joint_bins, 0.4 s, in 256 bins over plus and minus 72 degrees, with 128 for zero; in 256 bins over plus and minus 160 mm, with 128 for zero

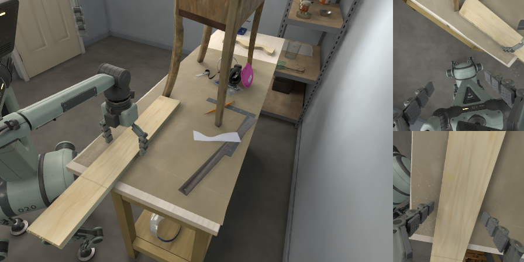R joints -29 125 43 112 -59 86 -3, 459 -277 19, 0 0 -100, 71 -70 0, 110. L joints 158 15 -116 77 -27 105 -125, 407 28 275, 0 0 -100, 0 -100 0, 116. Torso joints 211. Camera 421 -824 558, 34 67 -66, 92 -39 8

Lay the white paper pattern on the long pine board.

129 128 128 127 129 129 128 255 128 128 128 128 128 128 128 255 128
